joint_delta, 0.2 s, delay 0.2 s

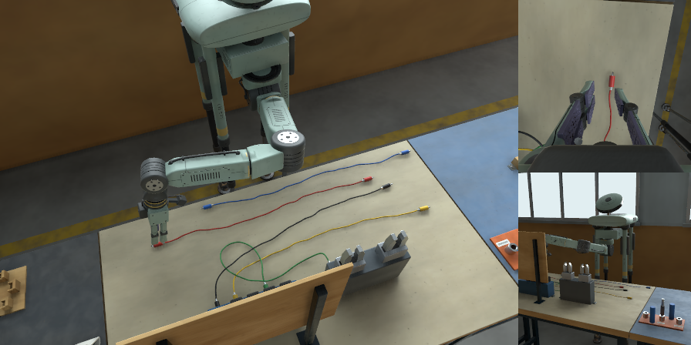R joints 4 104 83 95 -98 -82 -12, 554 -480 96, 7 -24 -97, -100 -3 -6, 34. Torso joints 603. Base. Camera 1176 -351 1099, -57 19 -80, 37 93 -4

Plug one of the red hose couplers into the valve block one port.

R529486499457465466557500 B500500500
